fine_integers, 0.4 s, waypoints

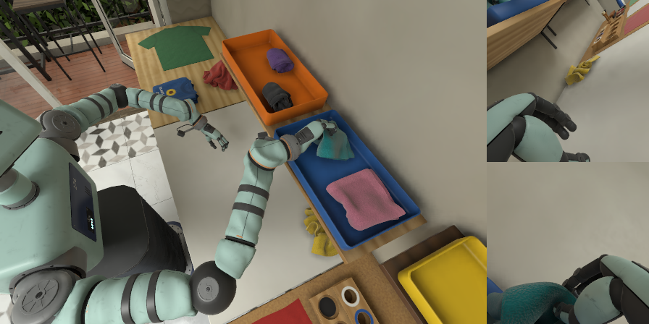R 760 -101 1211, 80 4 -60, 60 0 80, 4, tips 14 33 102, 18 51 105, 3 49 105. L 529 172 902, 13 -24 -96, -69 68 -26, 29, tips 12 -19 104, 18 -60 106, 3 -60 105. Base. Camera 405 -358 1696, 21 46 -86, 92 -39 1
75965,-10147,121112,16522,16909,8685,402,1354,3340,10237,1828,5056,10503,279,4948,10515,52898,17163,90160,-11735,28521,-4296,2879,1224,-1874,10446,1759,-6024,10566,300,-6001,10532,0,0,0

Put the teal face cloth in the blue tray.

74090,-10162,118821,17827,18181,7540,0,1471,4806,9643,1706,3660,9925,349,4340,10233,52841,17246,90145,-11735,28518,-4291,2802,1237,-1911,10449,1756,-6031,10564,302,-6009,10528,10,-37,2
